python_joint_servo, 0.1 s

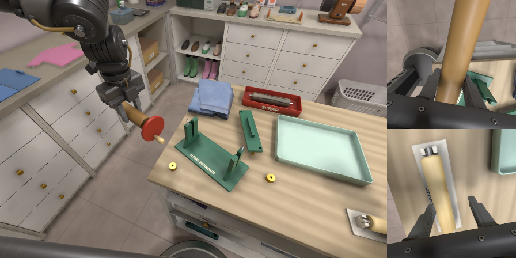R joints 87 99 -89 120 -83 -3 -152, 298 -584 90, 10 -1 -100, 99 -12 10, 62. L joints 126 31 -119 115 -69 23 48, 480 234 224, 0 0 -100, 84 -54 0, 40. Torso joints 738. Base. Camera 127 6 590, 65 7 -76, 10 -99 0
right.servo_j([1.517, 1.721, -1.557, 2.089, -1.444, -0.055, -2.652])
right.gripper.move(0.062)
left.servo_j([2.195, 0.544, -2.079, 2.010, -1.205, 0.410, 0.833])
left.gripper.move(0.040)
torso.move(0.738)
base.move(0.000, 0.000, 0.000)

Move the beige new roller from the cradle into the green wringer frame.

right.servo_j([1.517, 1.716, -1.554, 2.096, -1.450, -0.056, -2.640])
left.servo_j([2.198, 0.551, -2.079, 2.016, -1.206, 0.409, 0.832])
left.gripper.move(0.031)
base.move(0.000, 0.000, -0.037)
